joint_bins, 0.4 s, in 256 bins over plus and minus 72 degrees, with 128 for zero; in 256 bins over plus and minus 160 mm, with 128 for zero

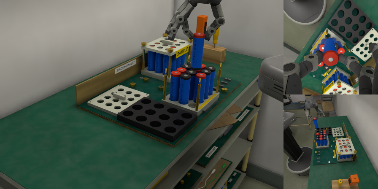R joints -72 6 -54 126 -7 58 -62, 435 143 312, 2 3 -100, 51 86 3, 30, tips 0 -28 175, 30 94 176, 0 25 177, -30 100 174. Torso joints 838. Base. Camera -393 843 623, 77 -45 -45, -50 -87 2

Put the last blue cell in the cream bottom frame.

132 136 126 130 141 121 105 26 128 128 128 128 128 128 128 128 128 128 128 128 128 128 128 128
